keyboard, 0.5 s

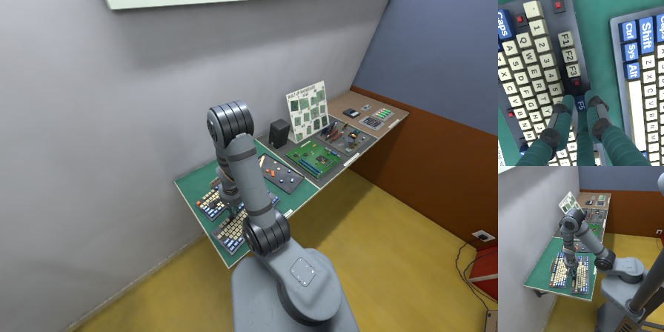R -71 748 378, 0 100 0, -98 0 19, 18. Base. Camera 790, 0 74 67, 100 0 0

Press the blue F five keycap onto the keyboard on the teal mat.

> z15
